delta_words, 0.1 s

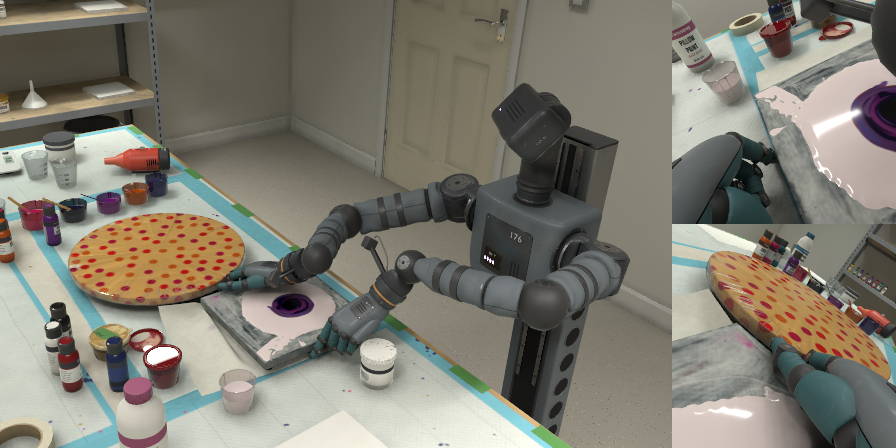R -157 881 1298, -29 96 5, -77 -27 57, 0, tips 64 96 80, 22 80 104, 5 84 110, -13 78 106, -32 69 90. L 39 859 1141, -17 95 26, 82 -2 58, 71, tips 15 10 124, 16 -108 123, 6 -44 74, -10 -40 66, -22 -39 60. Camera 873, 2 46 89, 100 -4 0

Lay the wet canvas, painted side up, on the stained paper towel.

R right 3 up 1 away 10 tipaway 0t500500500i501500500m500500501r500500500l501500500 L right 3 up 4 near 2 tipaway 0 open 1t500502500i499501500m500500500r500500500l500500500
